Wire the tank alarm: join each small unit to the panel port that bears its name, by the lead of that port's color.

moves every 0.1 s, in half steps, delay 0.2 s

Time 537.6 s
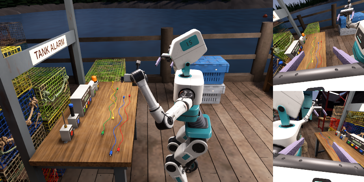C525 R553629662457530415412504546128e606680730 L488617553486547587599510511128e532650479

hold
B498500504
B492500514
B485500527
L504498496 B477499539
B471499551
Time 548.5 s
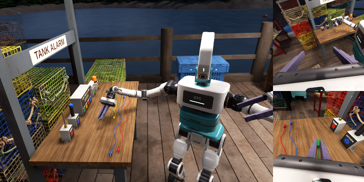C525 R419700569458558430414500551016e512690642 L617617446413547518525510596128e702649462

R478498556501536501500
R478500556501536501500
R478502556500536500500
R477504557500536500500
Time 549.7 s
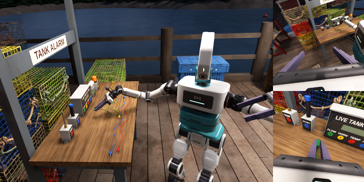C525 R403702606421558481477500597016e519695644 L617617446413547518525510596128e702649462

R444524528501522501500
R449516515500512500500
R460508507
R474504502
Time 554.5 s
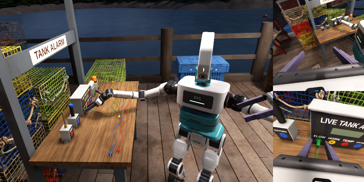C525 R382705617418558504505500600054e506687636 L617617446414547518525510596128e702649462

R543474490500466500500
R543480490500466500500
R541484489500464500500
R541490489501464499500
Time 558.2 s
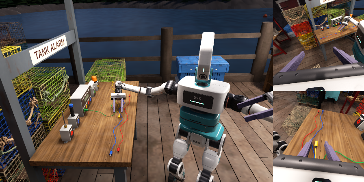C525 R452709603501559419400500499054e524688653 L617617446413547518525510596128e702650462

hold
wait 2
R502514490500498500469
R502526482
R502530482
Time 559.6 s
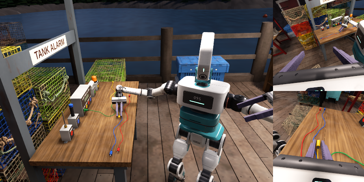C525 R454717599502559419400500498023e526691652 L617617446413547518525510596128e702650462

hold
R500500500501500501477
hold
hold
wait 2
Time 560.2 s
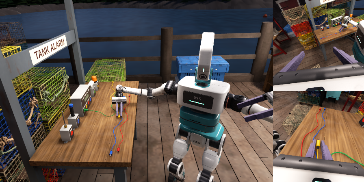C525 R454717599502559420400500498023e527691652 L617617446413547518525510596128e702650462

hold
R499488501
R496466504
R487450507500508500500
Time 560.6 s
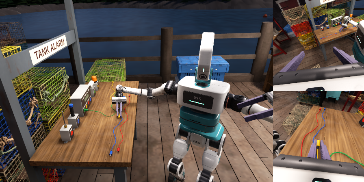C525 R454717599502559420400500498015e527691652 L617617446413547518525510596128e702650462

R477446513500522500500
R467450520499532501500
R460458524497536500500
R454466527499538499500
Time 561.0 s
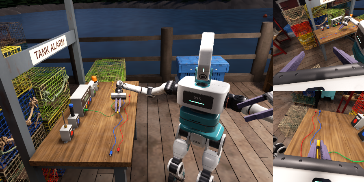C525 R450706601493560420400500509015e526689654 L617617446413547518525510596128e702650462

R452474528500538500500
R452482528501538501500
R452486528500538500500
R452490531499536501500
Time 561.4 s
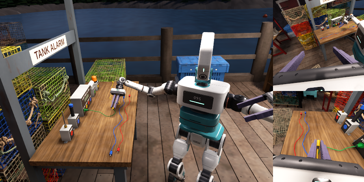C525 R440699607470559425407500537015e529689655 L617617446413547518525510596128e702650462

R452494531499536501500
R454498530500538500500
R455500528501538501500
R455502528501538501500
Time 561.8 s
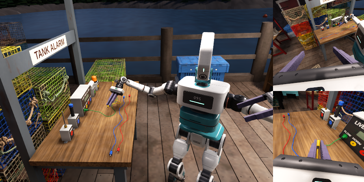C525 R430697613453559434419500559015e530689656 L617617446413547518525510596128e702650462

R455504528500538500500
R455506528500538500500
R455508528500538500500
R454510530500536500500
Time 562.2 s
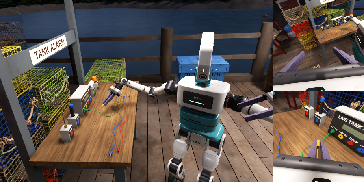C525 R420697619436559451439500579015e532690656 L617617446413547518525510596128e702650462

R454512527500536500500
R452514525500538500500
R451516527501538501500
R450520525500538500500
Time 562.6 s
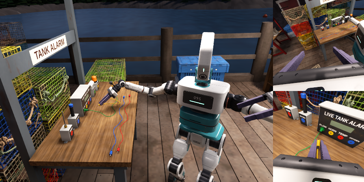C525 R409700626424559474467500595015e529689655 L617617446413547518525510596128e702650462

R445522524500538500500
R444520519500534500500
R446518515500524500500
R450514511500514500500
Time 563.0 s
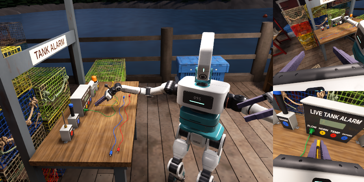C525 R397704631419559496495500600015e522688652 L617617446413547518525510596128e702650462

R460508507
R476504503
hold
R499502499
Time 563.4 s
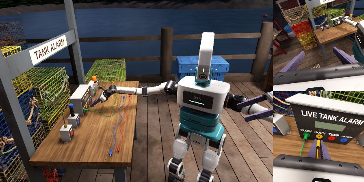C525 R387707633420559504505500600015e513684648 L617617446413547518525510596128e702650462

hold
hold
R500498500
hold
hold
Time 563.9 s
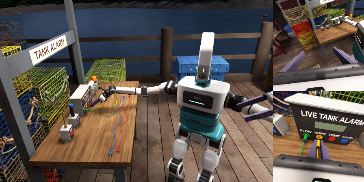C525 R386707633419559504504500600015e512683647 L617617446414547518525510596128e702650462

hold
R494500503
R487502504
R483500502
R486500502
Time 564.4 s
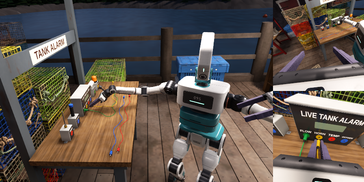C525 R386707633420559503504500600015e512683647 L617617446413547518525510596128e702650462

R487500501
R484500501
R482500501
R479500501
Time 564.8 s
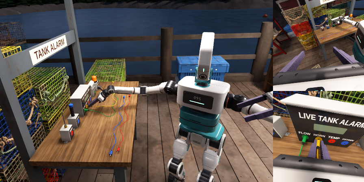C525 R382707634420559503504500600015e509681646 L617617446413547518525510596128e702650462

R476500501
R473500500
R480498502
R480498502
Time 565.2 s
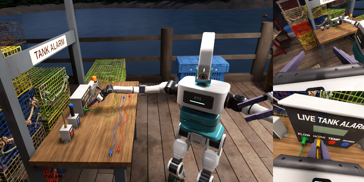C525 R380708634421561503504500600016e507678644 L618617446413547518525510596128e702650462

hold
hold
R487498501
R494498500
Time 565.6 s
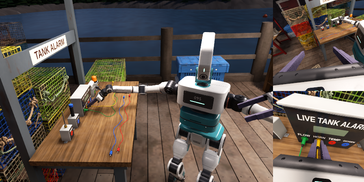C525 R380707634421562503504500600015e506677644 L618617446413547518525510596128e702650462

R499498501501500507500
R501498501
hold
hold
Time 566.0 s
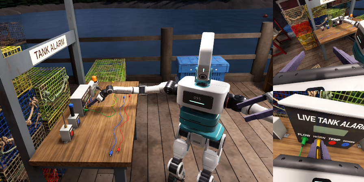C525 R380707634420559504505500600015e507679645 L617617446414547518525510596128e702650462

R503498500500500500539
hold
hold
hold
R500502500
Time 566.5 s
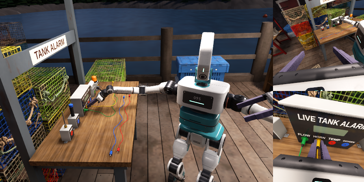C525 R380707634419559504504500600025e508679645 L617617446414547518525510596128e702650462

hold
R501498499
R512482489
R526468478
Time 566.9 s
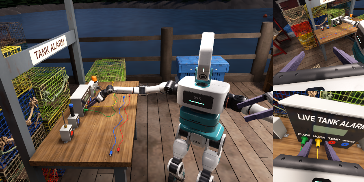C525 R381707634419559504505500600054e508680645 L617617446414547518525510596128e702650462

R540462457500496500500
R548464434500490500500
R551470414500480500500
R551480406500472500500
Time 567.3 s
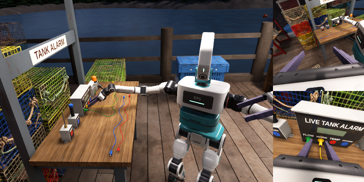C525 R386701629419559503503500600054e511681646 L617617446414547518525510596128e702650462

R552486400499466499500
R550490398499464499500
R547492398500462500500
R546496400500462500500
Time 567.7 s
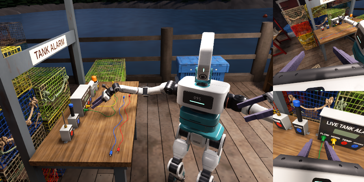C525 R398696609420559487484500599054e514685648 L617617446414547518525510596128e702650462

R544498404499462499500
R544500407497462500500
R543500408499462501500e494492500
R541502409500462500500e490486498
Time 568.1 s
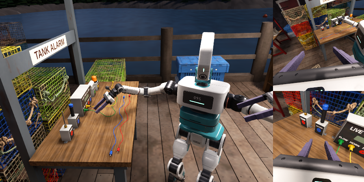C525 R408695587427559466458500591054e515685648 L617617446414547518525510596128e702650462

R543502411499462499500e485484495
R543502411497462500500
R541506412500462500500
R541506412500464500500
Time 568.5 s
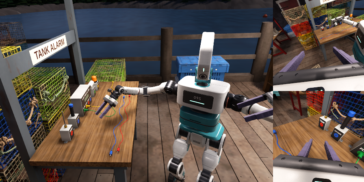C525 R418695567439558446434500575054e513683648 L617617446413547518525510596128e702649462

R543506411497464500500
R544508410497462500500
R544510407500462500500
R543510411500464500500
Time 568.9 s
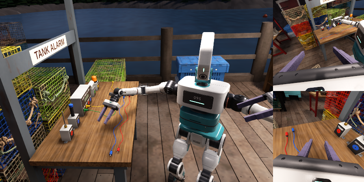C525 R428696547457558431415500553054e508679645 L617617446414547518525510596128e702650462

R532508432499474501500
R523506454497482500500e478456488
R520506462499486499500e478446488
R517506465500486500500e477432484
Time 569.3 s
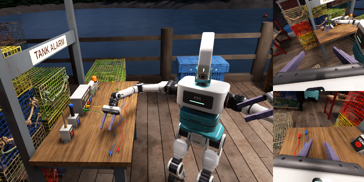C525 R436699528475558422405500530054e499670639 L617617446414547518525510596128e702650462

R517504465500486500500e475398479
R515508464500488500500e474386464
R517512457500488500500e476410448
R525516444500484500500e475440438
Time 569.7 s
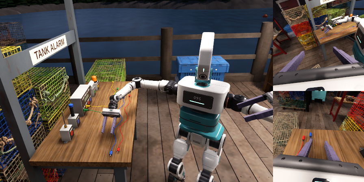C525 R441700520484558420402500519054e494653636 L617617446413547518525510596128e702650462

R523516443500484500500e479470443
R522518438499488499500e481482441
R524524431497492500500e480490434
R519526441e484500444
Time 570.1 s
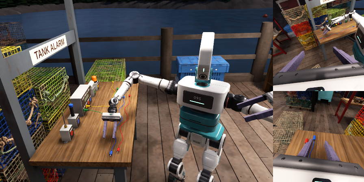C525 R445703510493558419400500509054e489638623 L617617446413547518525510596128e702650462

R511524462500498500500e490508466
R503514483
hold
R500500500
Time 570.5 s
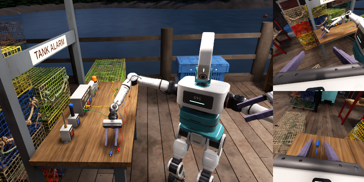C525 R449708497496558418400500504054e486638611 L617617446414547518525510596128e702650462

hold
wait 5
R499498501
hold
hold
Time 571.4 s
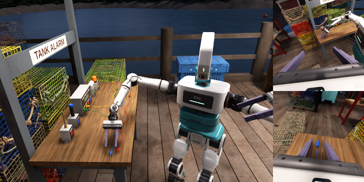C525 R449709497496557418400500504054e486638611 L617617446413547518525510596128e702650462

R500512494500500500476
R500524486e495504477
R499528484e494506473
R498528486500502500500e495508477
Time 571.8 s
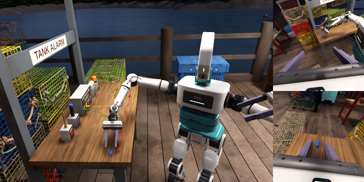C525 R449710496496557418400500504054e485639610 L617617446413547518525510596128e702650462

R500524489e495502474
R500520492e497498476
R499514496e498498483
R499512499e500494489
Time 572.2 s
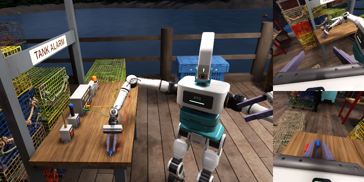C525 R449716493496557418400500505030e484639605 L617617446414547518525510596128e702650462

hold
hold
hold
R500502500500500500470
